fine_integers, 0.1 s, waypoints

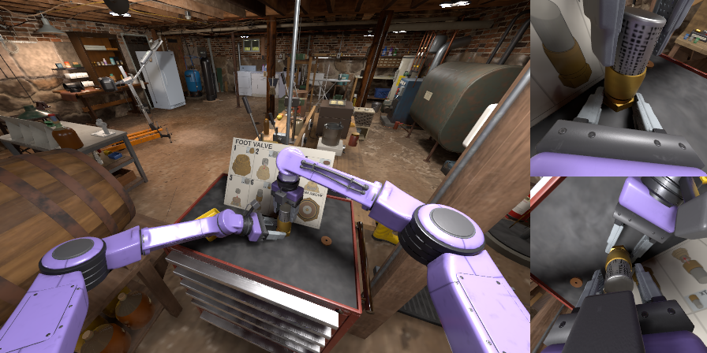R 578 -45 103, 0 0 -100, 61 79 0, 58. L 572 -27 20, 26 -88 -41, -96 -28 0, 51. Base. Camera 139 4 566, 82 4 -58, 5 -100 0
57768,-4472,10291,-10067,-29757,0,5785,57240,-2734,1992,17601,-13190,11395,5134,0,0,0

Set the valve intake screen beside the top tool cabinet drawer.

57804,-4499,10330,-21249,-23140,4,5785,57266,-2690,2087,17571,-13168,11515,4163,9,-1,-2
